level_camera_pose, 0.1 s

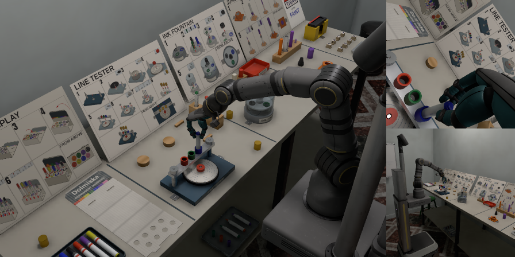R 8 927 1138, 6 100 2, -89 4 46, 9, tips 13 26 105, 21 47 106, 5 48 106. Base. Camera 1920, 0 62 78, 100 1 0
R502732534506600502411504546009t500500500i500500500m500500500 B500500500

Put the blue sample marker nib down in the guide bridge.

R502735535506600502411504546000t501505499i499497499m500498499
